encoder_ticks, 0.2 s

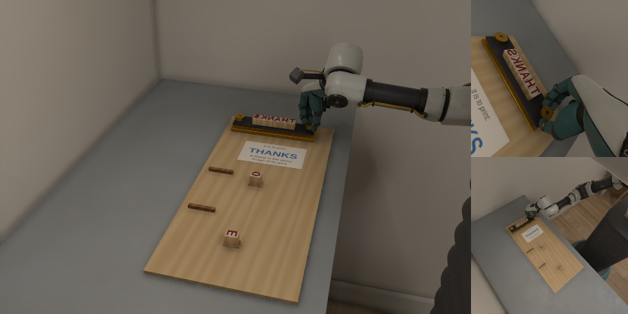R joints 4 39 90 7 -75 64, 427 -546 46, 1 1 -100, 50 -87 -1, 19, tips 14 29 124, 24 63 125, 6 63 125, -10 41 64, -21 39 58. Torso joints 398. Base. Camera 335 596 654, 20 -82 -53, -97 -25 1
2098,2490,3068,2123,1192,2771,19,14,29,124,24,63,125,6,63,125,-10,41,64,-21,39,58,398,0,0,2048

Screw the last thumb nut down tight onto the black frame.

2228,2391,2948,1964,1021,2966,4,16,39,122,23,58,123,6,60,124,-10,41,61,-20,40,55,398,0,0,2048
